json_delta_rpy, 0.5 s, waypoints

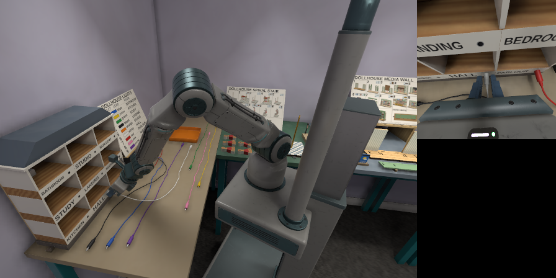R 574 348 848, 64 27 -72, 39 -92 0, 19. Base. Camera -57 652 1426, 45 -75 -49, -86 -52 2

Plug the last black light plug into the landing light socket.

{"arm": {"position": {"x": -69.6, "y": -10.7, "z": 26.1}, "rotation": {"roll": -0.1, "pitch": 0.0, "yaw": 12.4}, "grip": 0.23}, "base": {"forward": -0.1, "left": 0.0, "turn_left": 0.0}}
